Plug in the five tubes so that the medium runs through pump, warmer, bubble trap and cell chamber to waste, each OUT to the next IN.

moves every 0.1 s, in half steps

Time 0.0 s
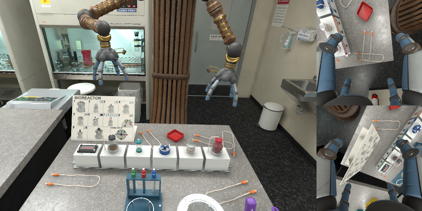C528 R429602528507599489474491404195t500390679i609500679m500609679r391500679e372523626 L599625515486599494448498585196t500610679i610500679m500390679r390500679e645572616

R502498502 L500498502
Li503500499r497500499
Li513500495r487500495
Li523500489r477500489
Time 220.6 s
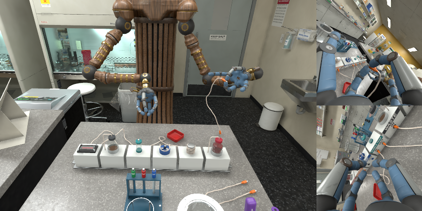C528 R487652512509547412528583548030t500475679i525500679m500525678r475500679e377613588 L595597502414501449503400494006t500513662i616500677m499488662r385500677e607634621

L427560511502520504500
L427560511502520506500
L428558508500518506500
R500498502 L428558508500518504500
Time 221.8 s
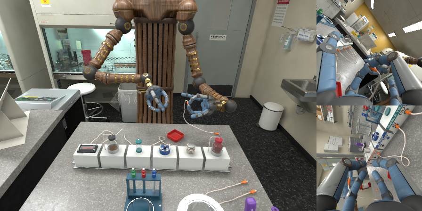C528 R509646517539538416537577552030t500475679i525500679m500525678r475500679e378614588 L549636508402491485511401489006t500513662i616500677m500488662r385500677e588642618

R559484514499474476500 L438550510502510500500
R559484514499476478500 L450542509500508500500
R555484515499482482500 L462530506500504500500
R547488511499488488500 L472520506500502500500
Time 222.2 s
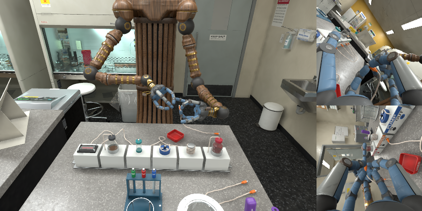C528 R524643521559529425540571559030t500475679i525500679m500525678r475500679e379615588 L537646509401489491512401487006t500513662i616500677m500488662r385500677e584642617

R540496500498492494500 L486510505
R535506488 L496502502
R531510484
R527508484500500498500
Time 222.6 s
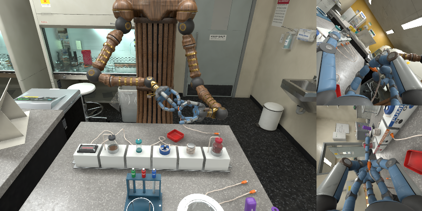C528 R532644518561528426540570559030t500475679i525500679m500525678r475500679e386617585 L536647509401490492511401487006t500513662i616500677m500488662r385500677e584643617

R519504489e522510497
R514502495e516508499
Re508504498
hold
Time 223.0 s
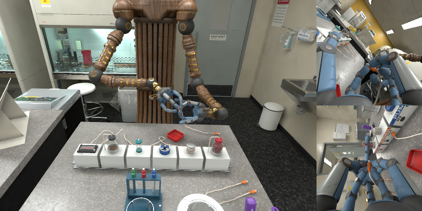C528 R535645516561528426540570559030t500475679i525500679m500525678r475500679e389619585 L536647509401490492511401487006t500513662i616500677m500488662r385500677e584643617

R498498500
hold
hold
Lm499512491
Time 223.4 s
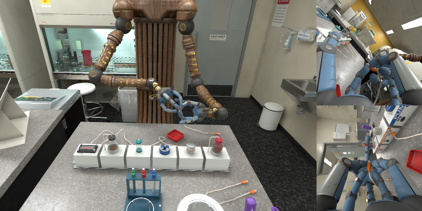C528 R535645516561528426540570559030t500475679i525500679m500525678r475500679e389619585 L536647509401490492511401487006t500513662i616500677m500488662r385500677e584643617

hold
hold
hold
hold
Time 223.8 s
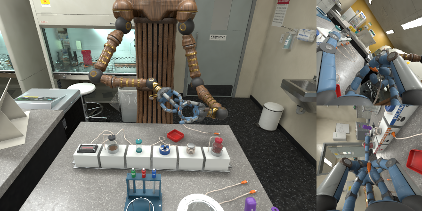C528 R535645516561528426540570559030t500475679i525500679m500525678r475500679e389619585 L536647509401490492511401487006t500513662i616500677m500488662r385500677e584643617

hold
hold
hold
R500500504499506490500t500505500i495500500m500496500r505500500
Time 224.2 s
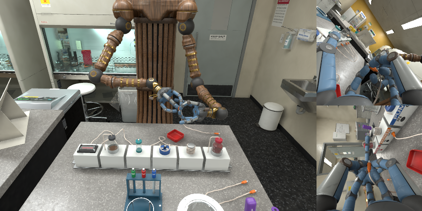C528 R535645516561527425541570559030t500475679i525500679m500525678r475500679e389619585 L536647509401490492511401487006t500513662i616500677m500488662r385500677e584643617

R502502506499514480500
R504502508497514480500t500505500i495500500m500496500r505500500
R502502506497508486500t500505500i494500500m500495500r505500500
R500500504498504492500t500505500i494500500r505500500
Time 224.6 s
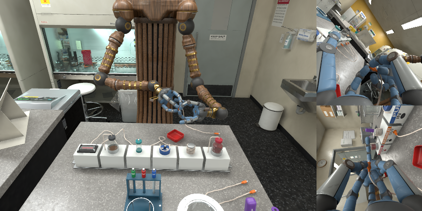C528 R535645517558519421553565554020t500481679i520500679m500521679r480500679e393628596 L536647510401490492511401487006t500513662i616500677m500488662r385500677e584643617

Rt500505500i494500500m500495500r505500500
Rt500505500i494500500m500495500r506500500
Rt500501500i494500499m500495500r506500500
Ri499499499m500495500r506500499
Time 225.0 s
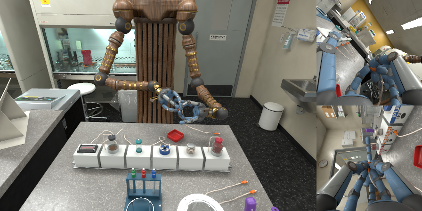C528 R535645517557518420554565554010t500485680i514501680m500515679r486500680e394629597 L536647509401490492511401487006t500513662i616500677m500488662r385500677e584643617

Rt500502499i497499498m500499499r503500499
Rt500507497i491500495m500494496r508500495
Rt500510495i485500492m499490493r512500492
Ri486500493m499489494r512500493
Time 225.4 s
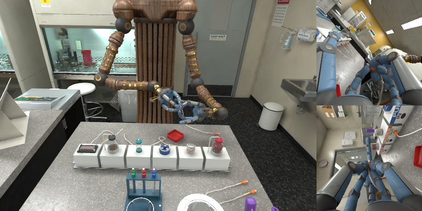C528 R535645517557518420555565553007t500487679i514501679m501514678r487500679e394629597 L536647509401490492511401487006t500513662i616500677m500488662r385500677e584643617

hold
Lt500492495
Rt500509495i485499492m500488494r513500493 Lt500496498m500506496
Rm500488493r514500492 Lt500501500m500501500
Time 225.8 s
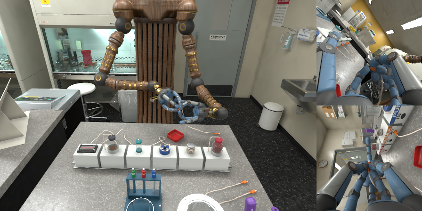C528 R535645517557518420555565553007t500487679i513501680m500514678r487500679e394629597 L536647509401490492511401487007t500514662i616500677m500487662r385500677e584643617

Rt500510494i483499490m500487492r515500491 Lm500499500
Rt500512493i482500489m500485491r517500490 Lt500502500m500498500
Rt500513493i480500488m499484490r519500489 Lt500502499m500498499
Rm499483490 Lt500503500i502500499m500496500r498500499
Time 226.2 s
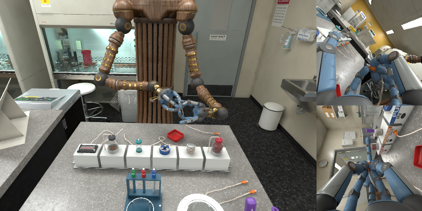C528 R536645517557518420555565553006t500488679i513501679m501513678r487500679e394629597 L536647509401490492511401487012t500516662i616500677m500485662r385500677e584643617

Lt500510500i515500492m500489500r486500493
Lt500511501i522500487m500485501r479500489
Li522500486m500490501r483500490
Li515500489r485500489
